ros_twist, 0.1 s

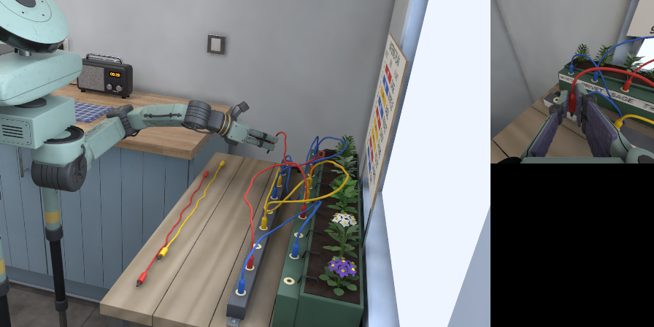R 762 283 134, 85 39 -34, 43 -90 3, 11. Base. Camera 849 -1045 628, -11 91 -40, 98 16 10

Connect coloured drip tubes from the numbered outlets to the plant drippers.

twist: {linear: {x: 0.083, y: 0.168, z: -0.015}, angular: {x: 0.29, y: -0.37, z: -0.17}}
gripper: {position: 0.000}
cmd_vel: {linear: {x: 0.000, y: 0.000}, angular: {z: 0.00}}
